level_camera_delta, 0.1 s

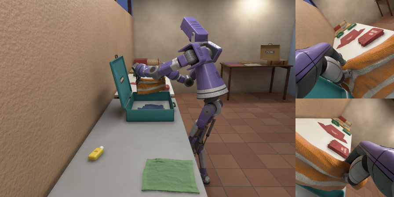R 124 430 2166, 1 95 31, 2 -31 95, 8, tips 7 37 123, 19 58 125, 5 61 125, -14 61 123. L -95 430 2170, 0 95 31, -2 31 -95, 2, tips 24 -44 122, 21 -64 126, 4 -59 124, -12 -55 122. Base. Camera 683, -1 28 96, 100 2 0

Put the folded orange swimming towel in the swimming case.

R500510496500500500492t512532485i500482492m500489495r502491497 L500510501500500500498t495474487i499524490m501506497r500499500 B500500500
